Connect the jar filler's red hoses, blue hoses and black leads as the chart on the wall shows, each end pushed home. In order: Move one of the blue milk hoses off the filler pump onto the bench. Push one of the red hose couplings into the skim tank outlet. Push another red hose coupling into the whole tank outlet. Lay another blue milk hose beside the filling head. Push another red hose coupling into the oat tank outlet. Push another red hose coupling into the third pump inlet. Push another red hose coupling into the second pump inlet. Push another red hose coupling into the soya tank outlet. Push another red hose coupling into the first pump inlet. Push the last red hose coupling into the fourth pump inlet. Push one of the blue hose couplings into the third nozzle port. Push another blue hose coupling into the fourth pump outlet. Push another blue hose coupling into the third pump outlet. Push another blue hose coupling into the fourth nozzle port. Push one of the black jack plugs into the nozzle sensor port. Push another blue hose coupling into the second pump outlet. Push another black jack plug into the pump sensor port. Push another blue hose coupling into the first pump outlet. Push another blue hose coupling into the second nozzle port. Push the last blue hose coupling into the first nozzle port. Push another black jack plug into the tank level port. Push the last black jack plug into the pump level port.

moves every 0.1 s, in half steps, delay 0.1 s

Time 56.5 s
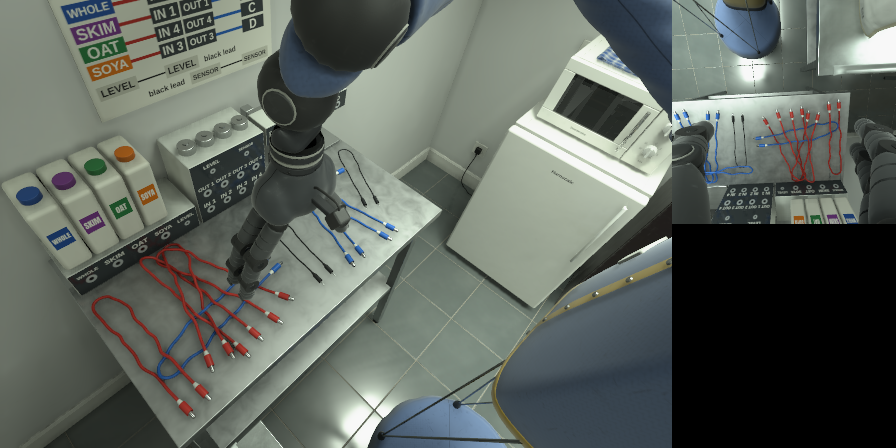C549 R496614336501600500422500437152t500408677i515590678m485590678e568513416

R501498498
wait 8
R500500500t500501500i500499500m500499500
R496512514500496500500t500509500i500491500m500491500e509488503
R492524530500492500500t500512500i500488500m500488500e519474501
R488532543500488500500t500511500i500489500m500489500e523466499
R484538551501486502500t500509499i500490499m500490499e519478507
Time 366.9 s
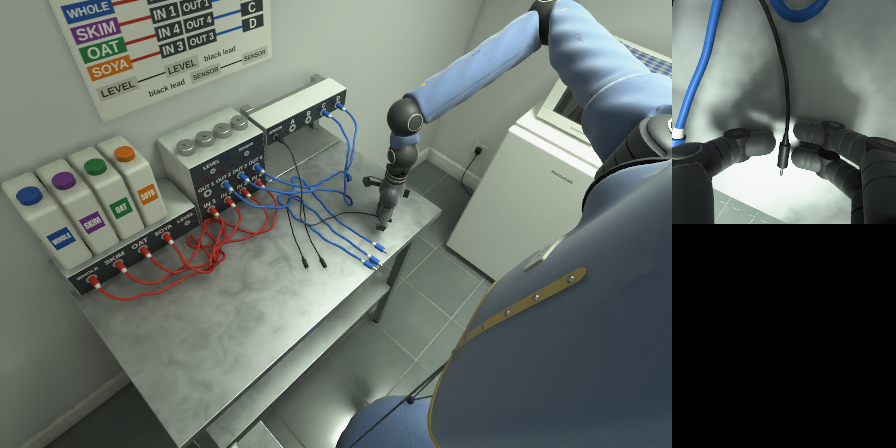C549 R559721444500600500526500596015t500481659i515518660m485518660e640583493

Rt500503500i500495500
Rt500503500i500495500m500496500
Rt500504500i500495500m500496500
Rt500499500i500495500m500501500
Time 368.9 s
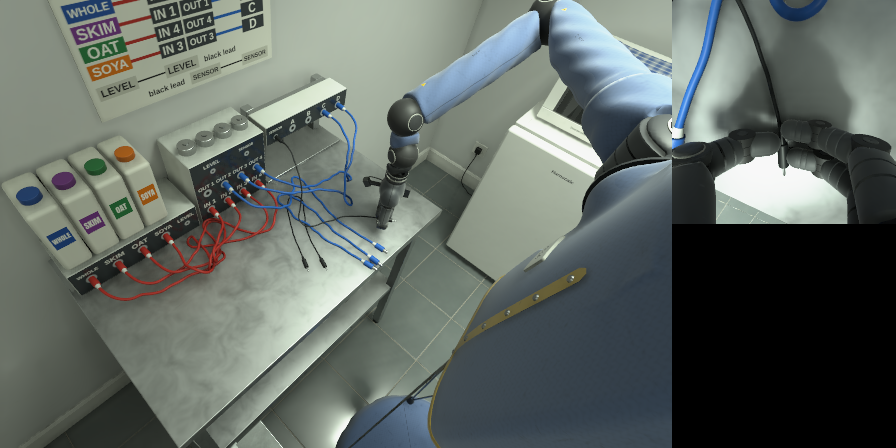C549 R559721444500600500527500596003t500485658i515506660m485514660e640583493

R499474498499502498500t500505498i500496498
R497448497498506494500t500506497m500495498
R484434496498522492500t500505498
R467426495497542490500t500505497
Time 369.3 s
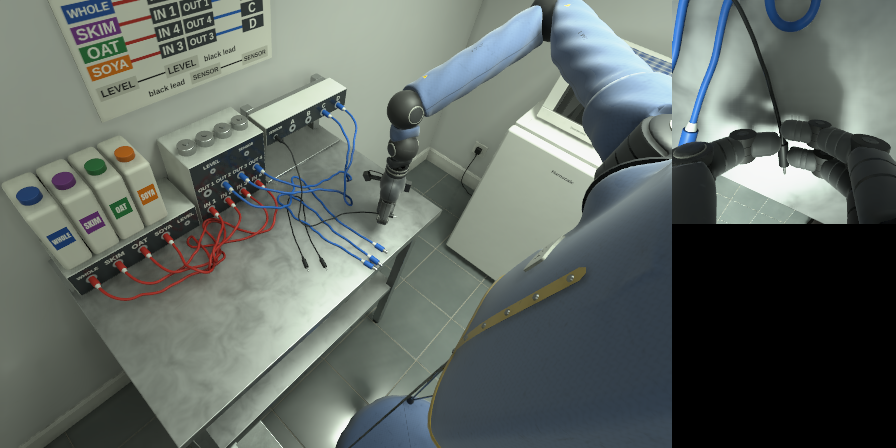C549 R559714444503600499531500595002t500486658i515506660m485514660e640581493

R455422497495558491500i500495497m500494497e467462502
R449418499496568493500e475460501
R449418497496570495500e484466501
R451418496494570495500e487470498
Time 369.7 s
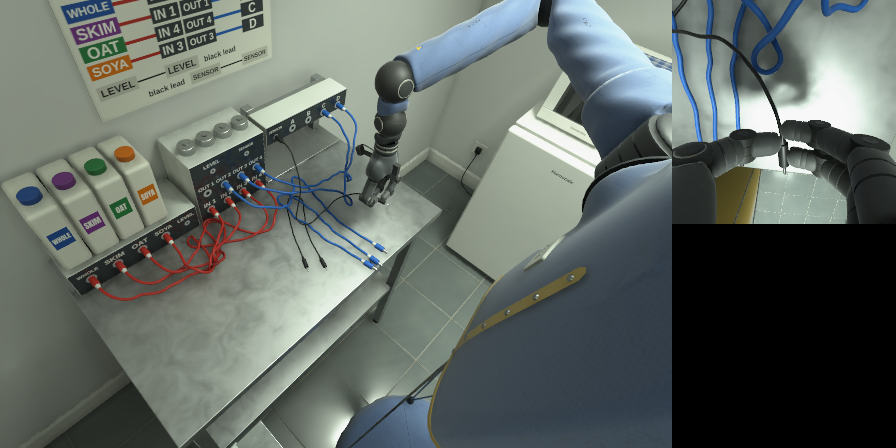C549 R549697444506600494570500571002t500486658i515506660m485514660e634573493

R451418496493570496500e491470497
R449416497493572496500
R449424497493570498500
R449434497496572499500e499480498
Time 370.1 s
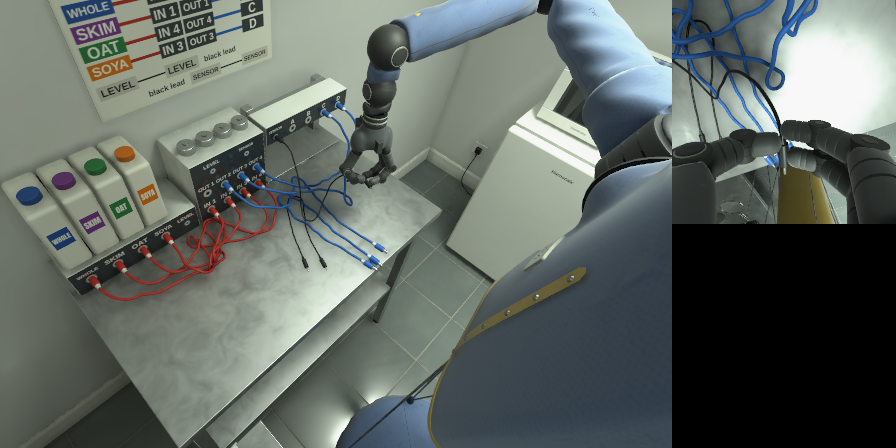C549 R538679443503599486597500525002t500486658i515506660m485514660e631566493

R449448497496572499500e493462496
R446454495496572499500e491464497
R446466493498572501500e482484497
R444476494500572500500e482498501
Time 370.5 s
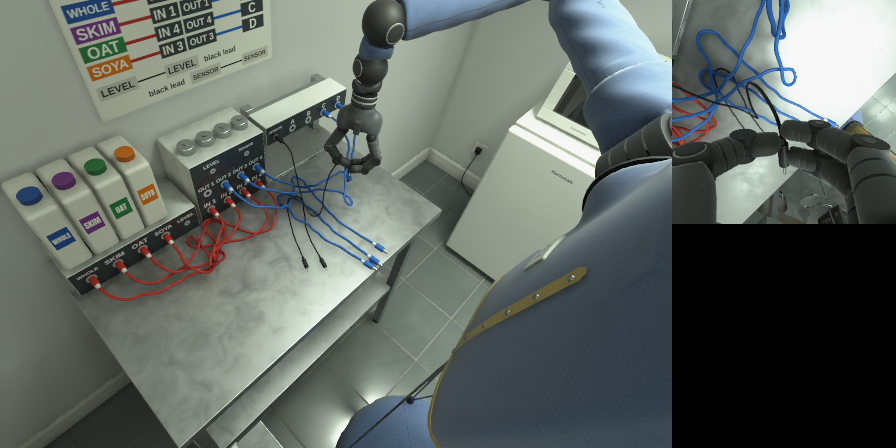C549 R526669443496599484595499470002t500486658i515506660m485514660e628558492

R444484496500570500500e473502500
R444490496502570499500e465504500
R444492494502572499500e456504499
R443494492502572499500e451502498
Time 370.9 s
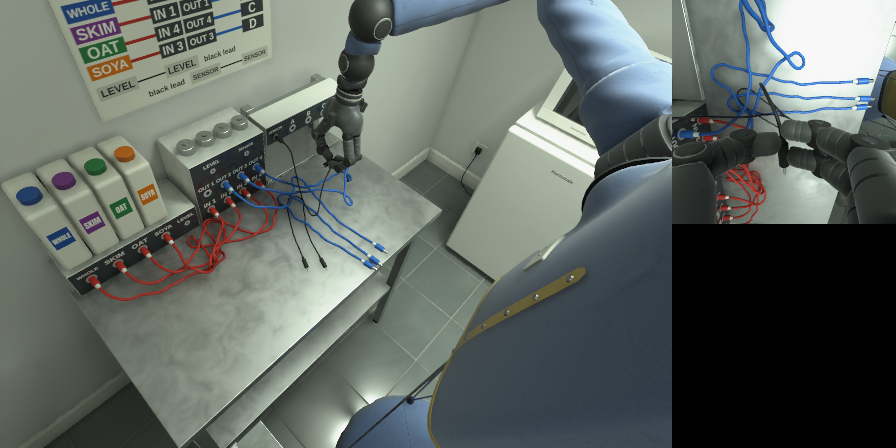C549 R513666443489599490566499425002t500486658i515506660m485514660e620557492

R442494495502572499500e446500495
R444494494502570499500e441500493
R443492492500570500500e440476487
R443492492500570500500e433462480
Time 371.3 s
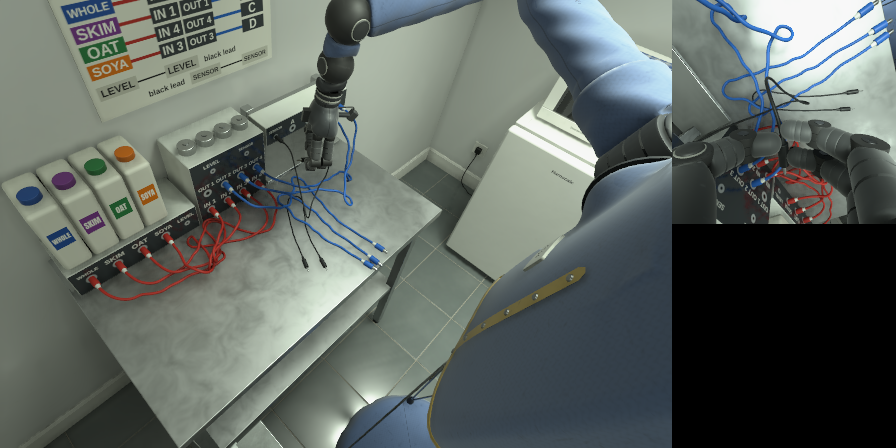C549 R500666442487599497517500401002t500486658i515506660m485514660e607557491

R441492493499572498500e427478480
R444494494499572498500e426476476
R442492495499572498500e424464471
R443492497500570500500e429480471
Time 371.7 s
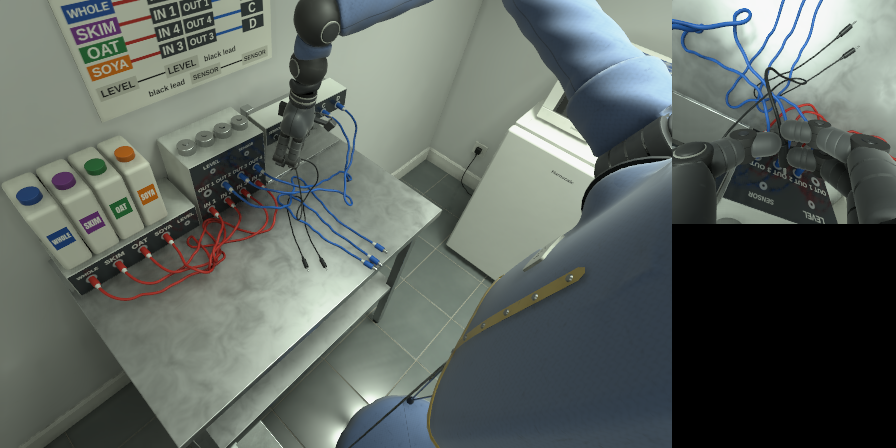C549 R487665442489599504463499407002t500486658i515506660m485514660e591549486

R440502502499564498500e429486471
R440514510497554497500e430486469
R446526521498534499500e445500477
R456534528498514499500e464524490
